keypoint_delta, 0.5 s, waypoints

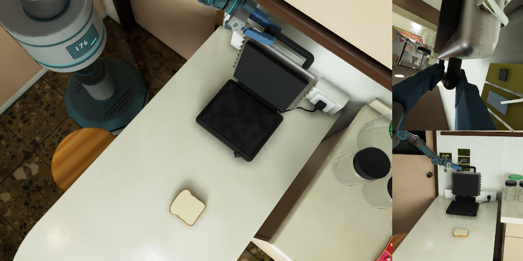R 263 795 563, 87 33 -36, 38 2 92, 29. Camera 1163, 2 96 28, 100 -2 0

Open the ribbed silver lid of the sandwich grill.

R515503509495501483507507528
